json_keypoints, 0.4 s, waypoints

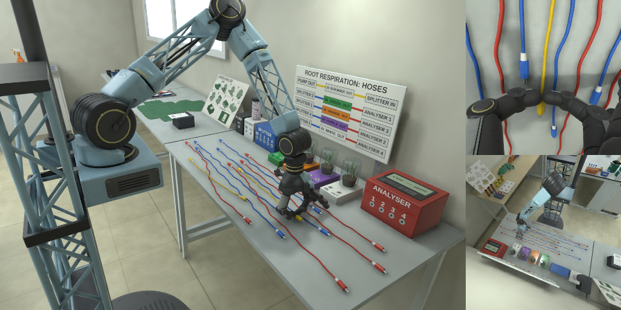R 602 -219 14, 6 -9 -99, 100 -1 6, 0, tips 0 -14 158, 30 119 162, 0 9 160, -30 119 162. Base. Camera -23 -839 659, 46 78 -43, 86 -51 0
{"arm": {"points": [595.3, -207.7, 133.7, 592.4, -218.8, 13.9, 612.4, -219.0, 15.1], "thumb": [0.0, -14.1, 158.2], "index": [30.3, 118.9, 161.5], "middle": [0.0, 8.8, 160.0], "ring": [-30.3, 118.8, 161.9]}, "base": [0.0, 0.0, 0.000]}

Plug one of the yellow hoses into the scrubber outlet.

{"arm": {"points": [596.4, -208.8, 153.9, 592.4, -218.8, 33.9, 612.4, -219.1, 35.0], "thumb": [0.0, -9.1, 155.2], "index": [30.3, 111.5, 166.6], "middle": [0.0, 0.9, 156.0], "ring": [-30.3, 112.3, 167.1]}, "base": [0.0, 0.0, -0.001]}
